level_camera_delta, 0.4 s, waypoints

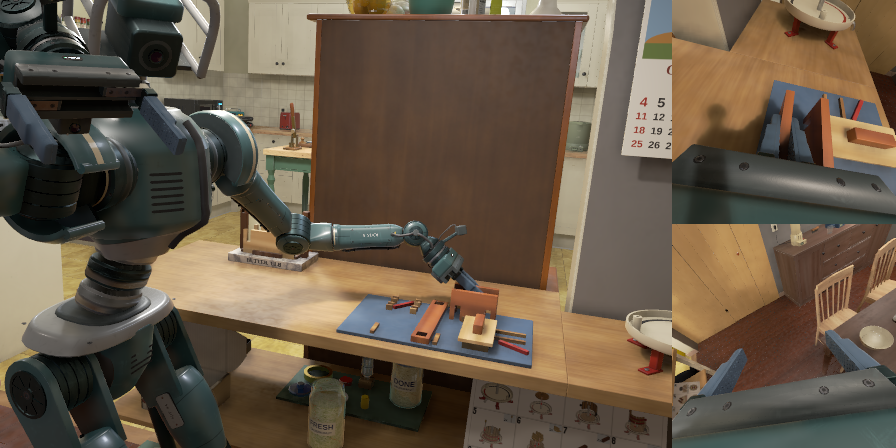R -197 53 520, 63 50 -59, -69 2 -72, 110. L 370 455 1327, 76 60 -27, -33 0 -94, 12. Base. Camera 1324, 1 22 98, 100 -5 0

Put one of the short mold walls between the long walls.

R500500500 L499492501500500500489 B500500500
